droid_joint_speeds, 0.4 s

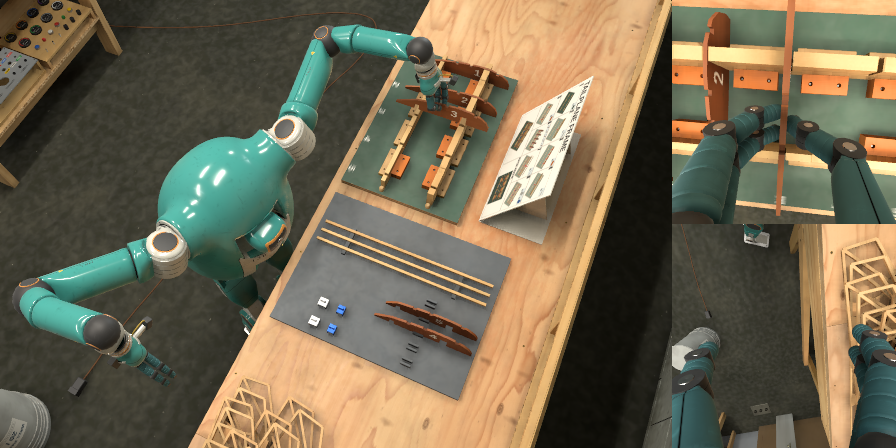R joints 101 131 -58 118 125 -110 10, 226 -455 236, 4 3 -100, 98 18 5, 126, tips 0 -75 146, 12 74 147, -12 74 147. L joints 115 141 -91 106 -84 88 -84, 245 648 147, 27 16 -95, 32 -94 -7, 0, tips 0 8 145, 12 -8 146, -12 -8 146. Torso joints 468. Base. Camera 880 -369 1681, -35 30 -89, 73 68 -6

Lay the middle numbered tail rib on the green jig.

[0.00, 0.00, 0.00, 0.00, 0.00, 0.00, 0.00, 0.00, 0.000, 0.000, 0.000, 0.000, 0.000, 0.000, 0.000, 0.000, 0.000, 0.01, 0.04, -0.10, 0.01, 0.02, -0.11, -0.04, 1.00, 0.000, 0.000, 0.000, 0.000, 0.000, 0.000, 0.000, 0.000, 0.000, 0.000, 0.000, 0.000, 0.000]
